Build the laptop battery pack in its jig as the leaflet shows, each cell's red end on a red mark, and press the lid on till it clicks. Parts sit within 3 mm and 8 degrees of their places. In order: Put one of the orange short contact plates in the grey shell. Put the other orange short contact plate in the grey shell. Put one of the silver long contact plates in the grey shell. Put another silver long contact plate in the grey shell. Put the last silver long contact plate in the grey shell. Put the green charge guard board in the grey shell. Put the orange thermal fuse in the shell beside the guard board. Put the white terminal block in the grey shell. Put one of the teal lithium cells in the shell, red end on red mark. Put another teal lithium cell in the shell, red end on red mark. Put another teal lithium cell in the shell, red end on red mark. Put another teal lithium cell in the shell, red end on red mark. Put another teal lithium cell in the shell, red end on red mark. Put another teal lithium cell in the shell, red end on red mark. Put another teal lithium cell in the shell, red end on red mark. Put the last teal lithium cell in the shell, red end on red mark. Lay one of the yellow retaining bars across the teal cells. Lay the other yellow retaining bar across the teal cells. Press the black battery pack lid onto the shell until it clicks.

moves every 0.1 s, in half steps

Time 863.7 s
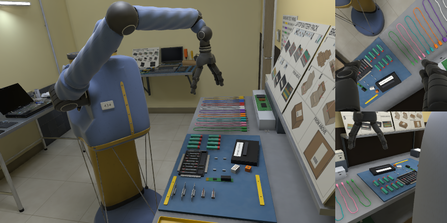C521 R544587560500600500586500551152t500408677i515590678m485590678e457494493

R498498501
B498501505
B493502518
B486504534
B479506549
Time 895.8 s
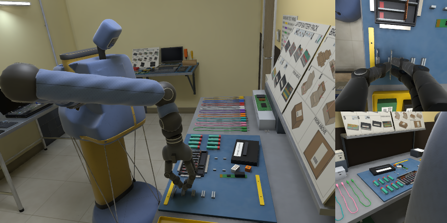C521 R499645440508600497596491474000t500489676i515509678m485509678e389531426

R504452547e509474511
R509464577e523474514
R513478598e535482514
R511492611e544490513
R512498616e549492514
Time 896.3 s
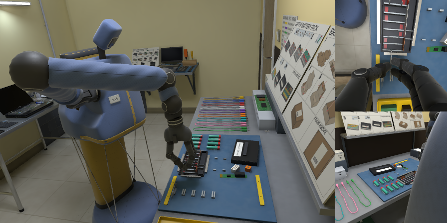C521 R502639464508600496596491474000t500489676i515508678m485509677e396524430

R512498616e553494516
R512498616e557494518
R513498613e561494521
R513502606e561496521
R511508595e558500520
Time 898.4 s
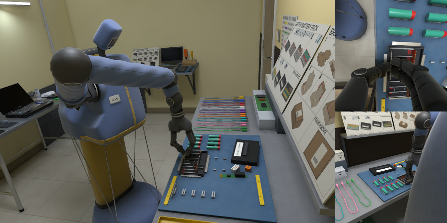C521 R506649502510599497596489473000t500489676i515508678m485509677e422525438

R499506503
R499502503500500500500
hold
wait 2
Rt500505498i500496499m500496499
Rt500500501i500499500m500499500
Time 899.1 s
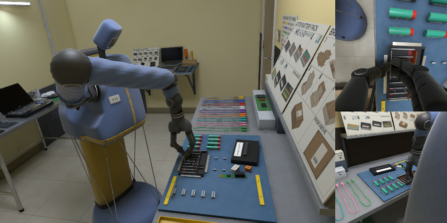C521 R506650502511599497596489473000t500489676i515509678m485509677e422526438

Rt500498500i500501500m500501500
Rt500497500i500503500m500503500
Rt500497499i500504499m500504499
Rt500495500i500507500m500505500
Rm500505500
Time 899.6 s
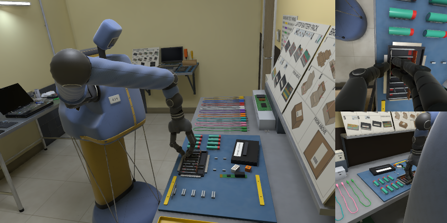C521 R506650502511599497596489473004t500485676i515512678m485512677e422526438

hold
hold
hold
R501494502
R501490502
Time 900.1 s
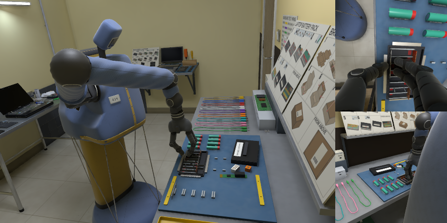C521 R507649502511599497596489473012t500482677i515517678m485517678e422526438

R499480503
R498468501
R494462487
R488466463e455484488
R481474434
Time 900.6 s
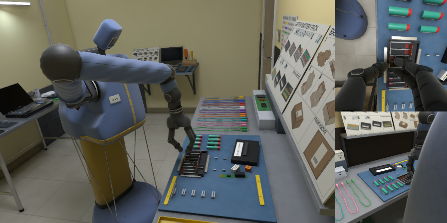C521 R505641496511599497596489473012t500482677i515517678m485517678e415522437

R476486413
R473496401499500503500e427516471
R473498394e427512475
R472496397e429514478
R471496395499498503500e432518479
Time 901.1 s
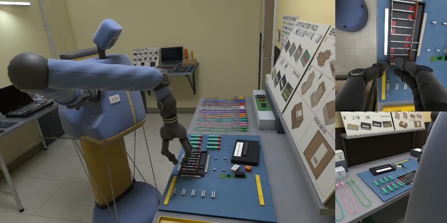C521 R498641471510599498596490473012t500482677i515517678m485517678e395524430

R471496398e439518482
R473498406497500502500e448516486
R477502420e460516490
R483508435e470516490
R488510455498500501500e481514493
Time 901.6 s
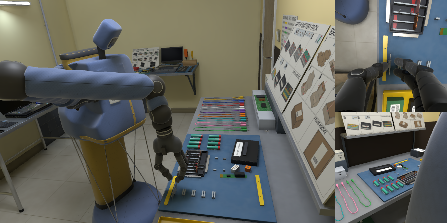C521 R491642445508600498596491474012t500482677i515517678m485517678e381528426

R493514478
R497512492
R499504498
hold
hold
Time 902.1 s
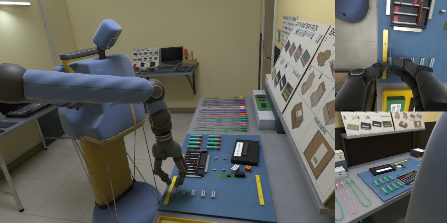C521 R490644442508600497596492474012t500482677i515517678m485517678e380530425

hold
R501506502
R501514502
R501522502
R501524502
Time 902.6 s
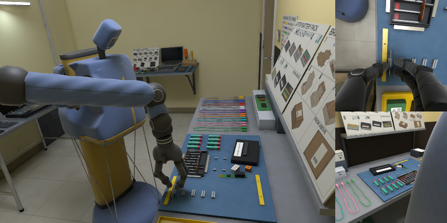C521 R490649442508600497596492474012t500482677i515517678m485517678e381532425

R499520503
R499512503t500504500i500495500m500497500
R499504503t500505500m500496500
Rt500505500i500494500m500496500
Rt500505500i500494500m500496500
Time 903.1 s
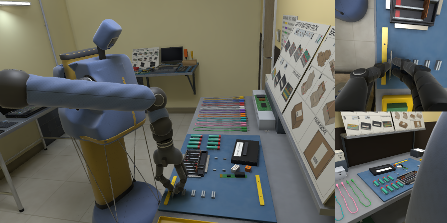C521 R490652442508600497596492474003t500487677i515512678m485513678e382534424

Rt500505500i500494500m500496500
Rt500505500m500496500
Rt500500499i500499499m500496500
R499498503t500503498i500496498m500499499
Rt500508496i500492497m500496498
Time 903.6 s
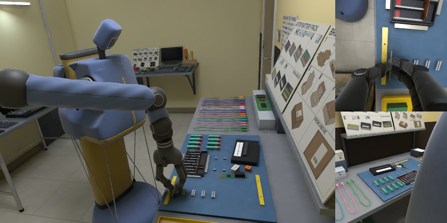C521 R490652442508600497596492474000t500488677i515509679m485510678e382534424

Rt500513495i500490496m500494497
R499496503t500513495i500490496m500493497
R499486503
R500474504e495488503
R503458508e494480506
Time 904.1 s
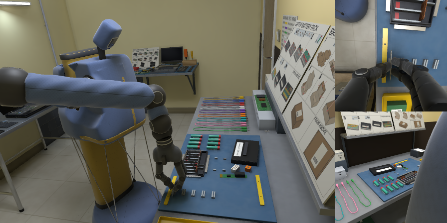C521 R490648442508600497596492474000t500490676i515509678m485510678e381532425

R506448520m500492497e500478507
R513454551e515478509
R521470581e538480511
R528486600e552484512
R531494608500500500500e561486514
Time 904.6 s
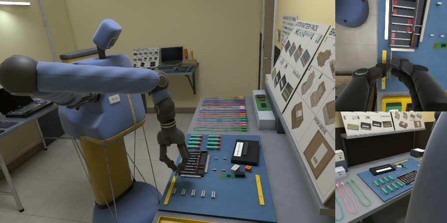C521 R495640458508600497596491474000t500490676i515509678m485510678e389526428

R527500606e562490515
R523504596e559496515
R518514576e551506510
R515524554e540514503
R507526526
